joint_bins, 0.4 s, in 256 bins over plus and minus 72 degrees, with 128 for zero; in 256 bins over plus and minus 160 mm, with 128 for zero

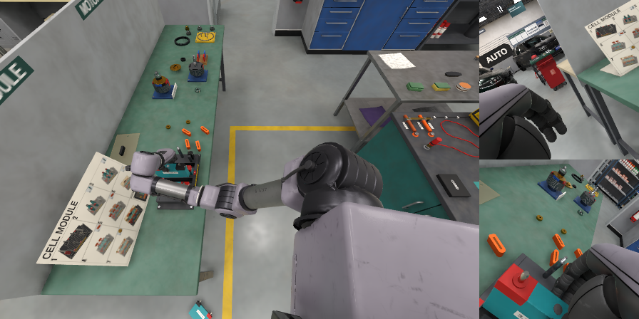R joints 29 3 69 -31 -90 74, 567 -392 1000, -4 3 -100, 21 -98 -4, 22, tips 15 29 124, 22 66 126, 5 66 125, -12 43 56, -28 40 51. L joints -57 8 134 -1 -23 17, 228 276 985, 30 -14 -94, -95 -10 -29, 42, tips 15 -18 124, 23 -75 125, 5 -75 125, -13 -76 122, -34 -76 109. Torso joints 617. Base. Camera 173 -66 1715, 10 -51 -86, -98 -19 0

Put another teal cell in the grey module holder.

129 127 113 125 138 135 17 128 128 128 128 128 128 128 128 128 128 128 128 128 128 128 128 128 128 128 128 128 112 128 128 128 128 128 128 128 128 128 128 128 128 128 128 128 128 128 128 128
